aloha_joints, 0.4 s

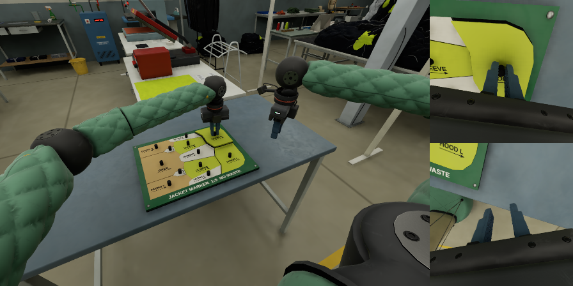R joints 76 93 -71 133 93 -93 -169, 496 -501 136, 1 0 -100, 48 -88 0, 30. L joints 81 -10 -85 70 -101 92 65, 726 -382 32, 0 0 -100, -25 -97 0, 12. Torso joints 584. Base. Camera 135 -51 527, 67 -38 -64, -49 -87 0
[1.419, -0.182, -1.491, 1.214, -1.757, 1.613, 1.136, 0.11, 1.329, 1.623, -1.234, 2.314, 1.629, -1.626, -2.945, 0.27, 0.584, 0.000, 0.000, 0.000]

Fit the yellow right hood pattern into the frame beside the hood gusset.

[1.420, -0.182, -1.490, 1.214, -1.756, 1.613, 1.136, 0.00, 1.328, 1.619, -1.232, 2.316, 1.629, -1.627, -2.939, 0.27, 0.584, 0.000, 0.000, 0.000]
